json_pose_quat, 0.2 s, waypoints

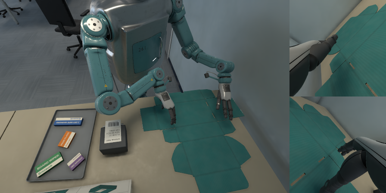R 419 -100 830, 20 -7 -98, 93 -30 21, 96, tips 15 -12 123, 21 106 124, 4 106 125. L 575 152 830, 16 -13 -98, -75 63 -21, 29, tips 59 -102 75, 26 -141 100, 4 -151 105. Base. Camera 622 -446 1464, -47 41 -78, 66 75 0
{"right": {"position": [0.419, -0.100, 0.830], "rotation": [0.087, 0.805, 0.584, 0.063], "gripper": 0.096, "thumb": [0.015, -0.012, 0.123], "index": [0.021, 0.106, 0.124], "middle": [0.004, 0.106, 0.125]}, "left": {"position": [0.575, 0.152, 0.830], "rotation": [0.045, -0.422, 0.900, -0.096], "gripper": 0.029, "thumb": [0.059, -0.102, 0.075], "index": [0.026, -0.141, 0.100], "middle": [0.004, -0.151, 0.105]}, "base": [0.000, 0.000, 0.000]}

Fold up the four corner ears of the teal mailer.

{"right": {"thumb": [0.035, 0.001, 0.124], "index": [0.022, 0.114, 0.121], "middle": [0.004, 0.110, 0.125]}, "left": {"gripper": 0.028, "thumb": [0.056, -0.103, 0.075], "index": [0.027, -0.143, 0.097], "middle": [0.004, -0.153, 0.102]}}
